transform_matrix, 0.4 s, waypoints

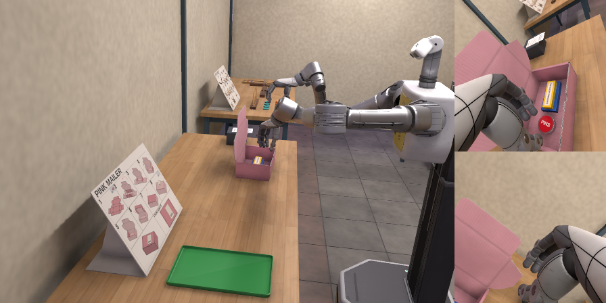R 679 -182 309, 36 0 -93, 93 3 36, 27, tips 15 29 134, 25 72 136, 7 72 135, -11 73 132. L 667 40 160, 5 2 -100, -65 76 -1, 30, tips 15 -27 134, 25 -74 135, 7 -74 135, -11 -74 131. Base. Camera 485 1757 784, 20 -91 -36, -97 -22 3
right matrix: -0.030 0.934 0.357 0.679 0.999 0.034 -0.004 -0.182 -0.016 0.357 -0.934 0.309; gripper: 0.027; thumb: 0.015 0.029 0.134; index: 0.025 0.072 0.136; middle: 0.007 0.072 0.135; ring: -0.011 0.073 0.132
left matrix: -0.758 -0.650 0.049 0.667 -0.650 0.760 0.023 0.040 -0.052 -0.015 -0.999 0.160; gripper: 0.030; thumb: 0.015 -0.027 0.134; index: 0.025 -0.074 0.135; middle: 0.007 -0.074 0.135; ring: -0.011 -0.074 0.131
base: 0.000 0.000 0.000

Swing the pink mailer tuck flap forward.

right matrix: -0.059 0.962 0.268 0.764 0.998 0.062 -0.002 -0.075 -0.019 0.267 -0.963 0.344
left matrix: -0.961 -0.266 0.074 0.692 -0.266 0.964 0.017 0.064 -0.076 -0.003 -0.997 0.146; index: 0.025 -0.073 0.135; ring: -0.011 -0.074 0.132
